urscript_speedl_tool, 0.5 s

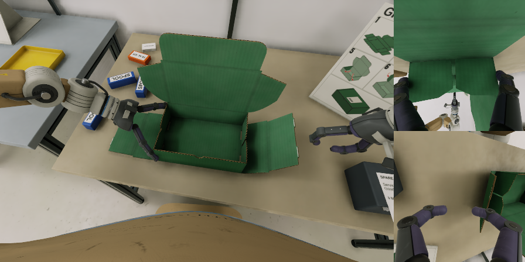R 315 423 198, -34 93 11, -93 -35 13, 43, tips 0 -30 130, 0 30 130. L -97 488 290, 81 58 -5, 9 -4 99, 126, tips 0 78 143, 0 -99 131. Base. Head 4 60. Camera 1324, 0 87 50, 100 0 0

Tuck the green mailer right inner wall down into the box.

speedl(in_tool([0.002, 0.050, 0.156, 0.03, 0.01, 0.00]), a=5) # right
rq_move(168) # right
set_thumb([0.000, 0.000, 0.000]) # right
set_index([0.000, 0.000, 0.000]) # right
speedl(in_tool([-0.002, 0.001, 0.000, 0.00, 0.00, 0.00]), a=5) # left
rq_move(0) # left
set_thumb([0.000, 0.000, 0.000]) # left
set_index([0.000, 0.000, 0.000]) # left
set_base([0.000, 0.000, 0.000])
set_head([0.00, 0.00])
